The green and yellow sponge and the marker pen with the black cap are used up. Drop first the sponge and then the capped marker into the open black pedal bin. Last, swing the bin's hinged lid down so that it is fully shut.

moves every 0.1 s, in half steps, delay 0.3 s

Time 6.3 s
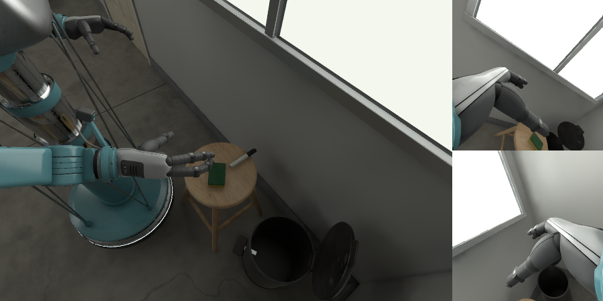C557 R485603318562541567577481439096t515488623i521606624m504606625e402535273 L422603410577524441440494420096t515512623i521394624m504394625e319544410

hold
Rm500498500
Ri498500500m500481499
Ri496500500m500456485
Ri495500500m501446462
Rm502460457
Ri498500500m502483470
Rm501496488
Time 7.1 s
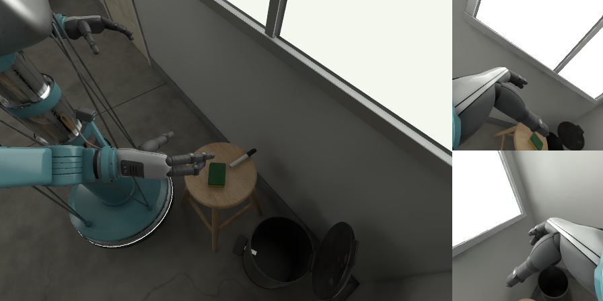C557 R485603318562541567577481439085t515488623i518605624m504571617e402535273 L422603410577524441440494420096t515512623i521394624m504394625e319544410

Rm500499494
Rm500500495
R502500503
R505496516501494502500
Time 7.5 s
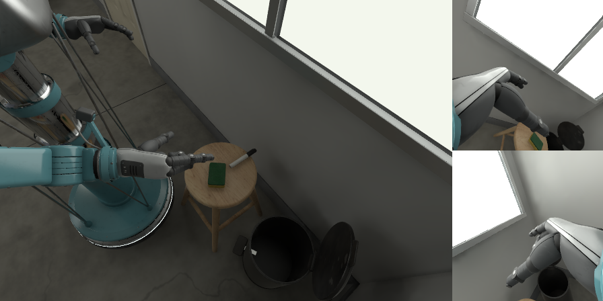C557 R485603318562541567577481439071t515488623i516605624m506543579e402535273 L422603410577524441440494420096t515512623i521394624m504394625e319544410

R510492536502486503500e502504503
R515486556502478503500e501506509
R520480574501472506500e503510512
R520474586500466507500e505510513
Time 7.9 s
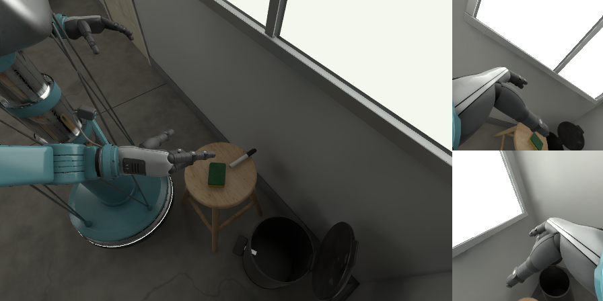C557 R485602321560541569579482442072t515488623i516606624m506543574e403535273 L422603410577524441440494420096t515512623i521394624m504394625e319544410

R521472587492464507500e507512512
R518470582486464508500e508512514
R518470570481464507500e508512514
R517472553476468507500
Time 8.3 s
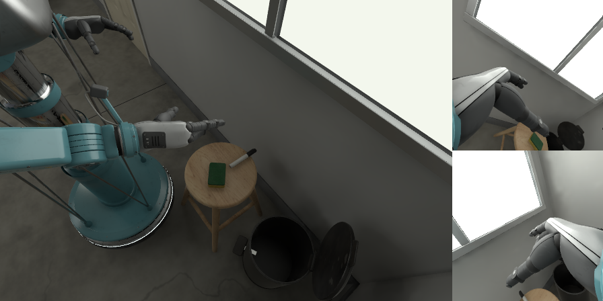C557 R488599335545543579589486457072t515488623i516606624m506543574e403537275 L422603410577525441440494420096t515512623i521394624m504394625e319544410

R520476534472476507500
R520480518469482507500e506510515
R518482503470490504500e509508511
R518484492473496505500
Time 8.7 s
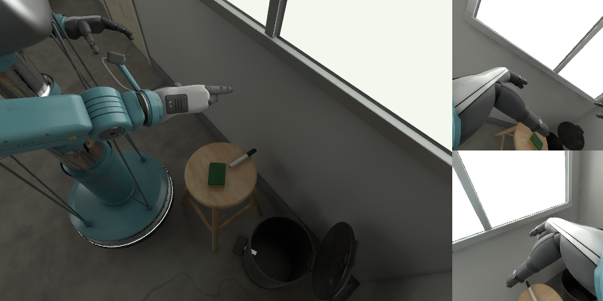C557 R492592351520557579598487485072t515488623i516606624m506543574e405539278 L422603410577524441440494420096t515512623i521394624m504394625e319544410

R516488488479498503500
R511492491485500502500
R506496494491500501500
hold
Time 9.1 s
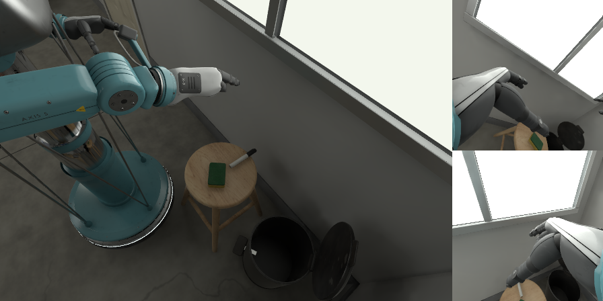C557 R495590351513572568599489494072t515488623i515606624m506543574e406541281 L422603410577525441440494420096t515512623i521394624m504394625e319544410

hold
hold
hold
R500504500 L500506500
R500512500e502510499 L500512500e500512507
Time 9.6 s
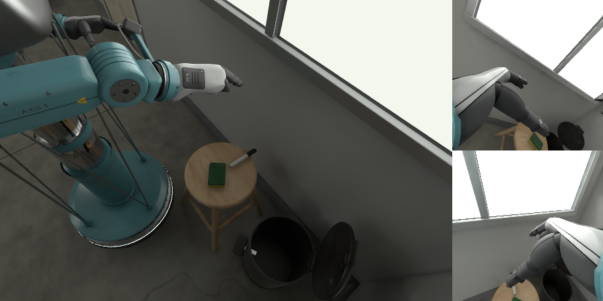C557 R497589349512577563599489495072t515488623i516606624m506543574e406542283 L422603410577524441440494420096t515512623i521394624m504394625e319544410

R500520500e500520500 L500518500e497520511
R500526500e498528501 L500524500e496526509
R500530500e498530504 L500530500e500530507
R500536500e499536503 L500538500e501536506
R500542500e499540503 L500544500e501540506
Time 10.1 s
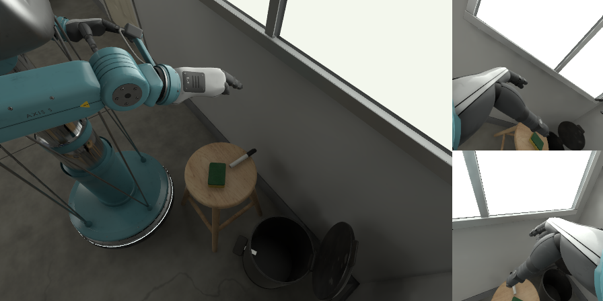C557 R497591349512577563599489495072t515488623i516606624m506543574e406544282 L422606410577524441440494420096t515512623i521394624m504394625e319546411

R500548500e499542503 L500548500e504544507
R500554500e502542503 L500554500e507544508
R500552500e502542503 L500552500e506544506
R500546500e501540502 L500546500e503542505
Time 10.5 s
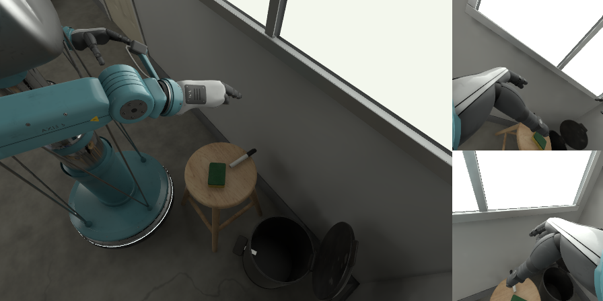C557 R497598349512577563599489495072t515488623i516606624m506543574e406552283 L422612410577525441440494420096t515512623i521394624m504394625e320554413

R500542500e501540502 L499542498e500540504
R500542500e501538502 L500542500e500540504
R500542500499500503500e501538502 L500542500e500540504
R500544500e501538502 L500542500e501540506
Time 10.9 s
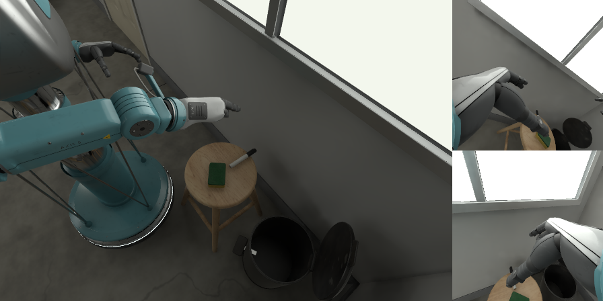C557 R497609349512577563599489495072t515488623i516606624m506543574e406560284 L422623410577524441440494420096t515512623i521394624m504394625e321563414

R500540500500500500500e500538500 L500540500e500538504
R500542500e500538500 L500542500498500501500e500540504
R500544500e501538502 L500546500e503540505
R500544500e501538502 L500544500e503540505
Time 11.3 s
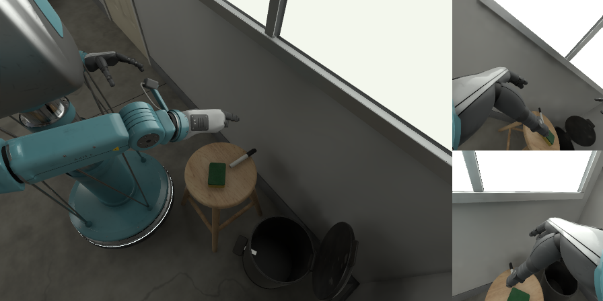C557 R497619349511577562599490495072t515488623i516606624m506543574e407569284 L422634409577525441440494420096t515512623i521394624m504394625e321572415

R499542498e500536500 L500540500e500538504
R499540498e500536500 L500538500e500538504
R500544500e501536502 L500542500e503540505
R500544500e501536502 L500544500e505540504
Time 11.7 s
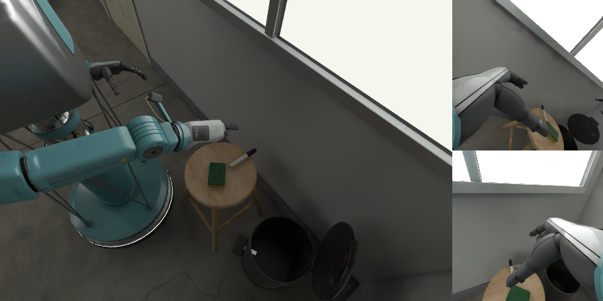C557 R497628349511577563599490495072t515488623i516606624m506543574e407577284 L422643409577525440440493420096t515512623i521394624m504394625e322581416

R500542500e501536502 L500542500e503538505
R500540500e501534502 L500540500e502538503
R500540500e501534502 L500540500e503538505
R500540500e503534501 L500540500e503538505
